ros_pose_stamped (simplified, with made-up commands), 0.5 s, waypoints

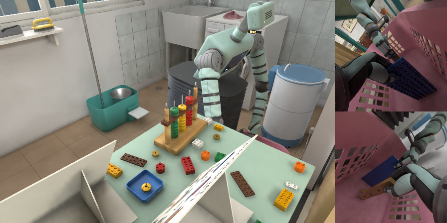R 381 -119 207, 7 19 -98, -11 98 18, 7, tips 13 28 104, 19 47 105, 6 48 105. L 372 -21 214, 4 -21 -98, -29 93 -21, 2, tips 12 -31 104, 21 -45 105, 5 -47 105. Base. Camera 803 -1154 1320, -60 58 -55, 71 70 -3
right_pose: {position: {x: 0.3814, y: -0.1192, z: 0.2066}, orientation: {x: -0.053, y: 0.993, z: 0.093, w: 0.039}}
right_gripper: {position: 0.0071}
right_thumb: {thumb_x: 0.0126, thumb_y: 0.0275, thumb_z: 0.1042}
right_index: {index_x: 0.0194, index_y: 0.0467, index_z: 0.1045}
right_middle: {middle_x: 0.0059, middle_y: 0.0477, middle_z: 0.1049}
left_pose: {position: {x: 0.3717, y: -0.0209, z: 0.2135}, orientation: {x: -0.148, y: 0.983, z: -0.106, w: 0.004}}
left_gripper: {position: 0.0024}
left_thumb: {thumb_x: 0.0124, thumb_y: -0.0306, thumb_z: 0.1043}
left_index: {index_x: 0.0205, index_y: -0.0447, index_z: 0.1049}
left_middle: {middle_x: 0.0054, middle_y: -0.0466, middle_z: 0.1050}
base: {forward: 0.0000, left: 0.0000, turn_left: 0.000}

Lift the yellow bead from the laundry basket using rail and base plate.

right_pose: {position: {x: 0.3815, y: -0.1192, z: 0.2067}, orientation: {x: -0.053, y: 0.993, z: 0.093, w: 0.039}}
right_gripper: {position: 0.0000}
right_thumb: {thumb_x: 0.0144, thumb_y: 0.0428, thumb_z: 0.0991}
right_index: {index_x: 0.0177, index_y: 0.0367, index_z: 0.1002}
right_middle: {middle_x: 0.0052, middle_y: 0.0410, middle_z: 0.1019}
left_pose: {position: {x: 0.3731, y: -0.0333, z: 0.2118}, orientation: {x: -0.155, y: 0.982, z: -0.112, w: 0.005}}
left_gripper: {position: 0.0000}
left_thumb: {thumb_x: 0.0138, thumb_y: -0.0469, thumb_z: 0.0984}
left_index: {index_x: 0.0183, index_y: -0.0367, index_z: 0.1014}
left_middle: {middle_x: 0.0043, middle_y: -0.0395, middle_z: 0.1018}
